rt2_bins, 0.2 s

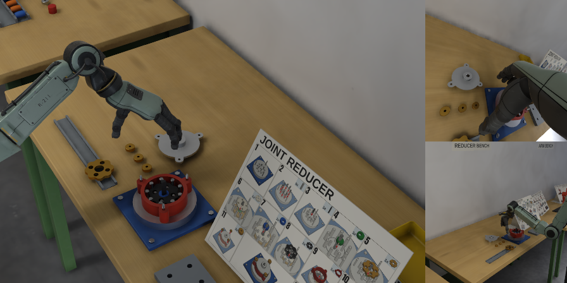R 513 375 951, -1 0 -100, 100 8 -1, 115, tips 20 -17 146, 27 129 147, 5 130 148, -16 130 143. Base. Camera 845 -795 1975, -11 75 -66, 99 14 0

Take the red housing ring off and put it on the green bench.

0 150 87 128 128 128 128 0 128 128 128 128 128 128 128 128 128 128 128 128 128 128 128
